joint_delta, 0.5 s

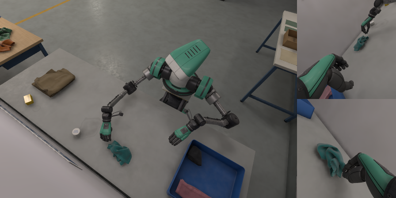R joints 71 29 -25 64 62 -61 -25, 757 -231 64, 27 16 -95, 81 49 32, 0, tips 15 41 124, 21 53 125, 4 52 125, -12 53 122, -27 55 109. L joints 72 64 -38 122 71 -67 21, 548 175 162, 23 -13 -97, -84 48 -26, 47, tips 15 -16 124, 21 -77 126, 4 -78 125, -13 -79 122, -27 -81 109. Torso joints 151. Base. Camera 978 168 1161, -51 -25 -82, -50 86 5

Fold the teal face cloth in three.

R476508515505529510461518t500491500i500510500m500510500r500510500l500510500 L500500500500500500500501t500500500m500499500r500499500l500500500 B500500500
